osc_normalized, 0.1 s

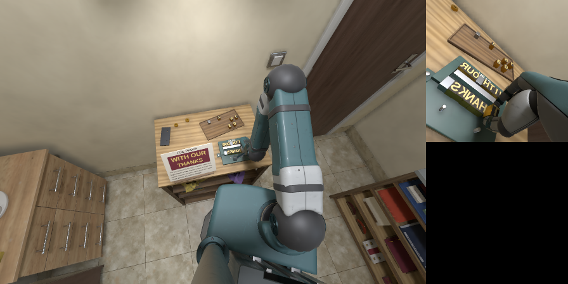R 431 123 57, -1 -4 -100, 95 33 -2, 8, tips 16 31 124, 15 64 125, 7 44 63. Base. Head 14 63. Camera 1 188 950, 44 11 -89, 24 -97 0

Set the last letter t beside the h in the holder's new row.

[0.016, -0.006, -0.046, -0.005, -0.007, -0.011, 1.00, 0.000, 0.000, 0.000, 0.000, 0.000, 0.000, 0.000, 0.000, 0.000, 0.000, 0.000, 0.000, 0.000, 0.000]
